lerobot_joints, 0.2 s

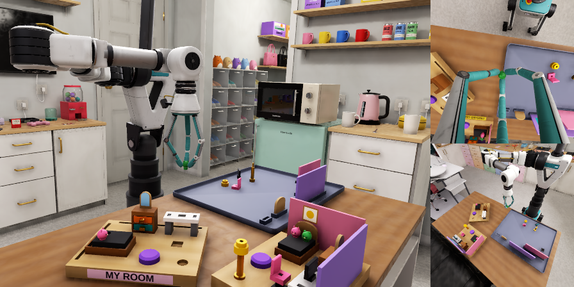R joints 106 59 -96 137 94 -87 10, 451 -192 127, 1 1 -100, 38 93 1, 15, tips 0 -13 199, 11 7 199, -13 8 199. Torso joints 268. Base. Camera 1124 -841 374, -64 74 -20, 75 66 3
{"j1.pos": 105.9, "j2.pos": 59.5, "j3.pos": -96.1, "j4.pos": 137.5, "j5.pos": 94.4, "j6.pos": -87.4, "j7.pos": 9.8, "grip.pos": 9, "thumb_x.pos": 0.0, "thumb_y.pos": -13.4, "thumb_z.pos": 198.7, "index_x.pos": 10.9, "index_y.pos": 6.8, "index_z.pos": 199.1, "middle_x.pos": -13.3, "middle_y.pos": 7.8, "middle_z.pos": 199.2, "t1.pos": 267.7, "forward.pos": 0.0, "left.pos": 0.0, "turn_left.pos": 0.0}

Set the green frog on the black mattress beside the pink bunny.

{"j1.pos": 107.7, "j2.pos": 62.9, "j3.pos": -95.0, "j4.pos": 134.7, "j5.pos": 96.9, "j6.pos": -90.2, "j7.pos": 17.2, "grip.pos": 0, "thumb_x.pos": 0.0, "thumb_y.pos": -8.6, "thumb_z.pos": 197.2, "index_x.pos": 3.3, "index_y.pos": 2.2, "index_z.pos": 196.1, "middle_x.pos": -6.1, "middle_y.pos": 3.6, "middle_z.pos": 197.0, "t1.pos": 267.7, "forward.pos": 0.0, "left.pos": -0.2, "turn_left.pos": 0.0}
